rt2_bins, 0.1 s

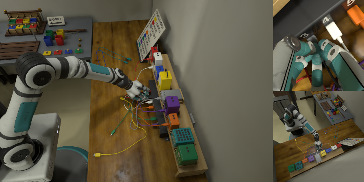R 656 301 27, 66 -3 -75, -75 1 -66, 0, tips 0 -10 141, 12 -3 152, 5 4 146, -6 3 146, -14 -3 149. Base. Camera 511 -348 906, 8 62 -78, 99 -12 1

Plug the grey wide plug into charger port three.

0 127 128 128 128 128 128 242 128 128 128 128 128 128 128 128 128 128 128 128 128 128 128 128 128 128
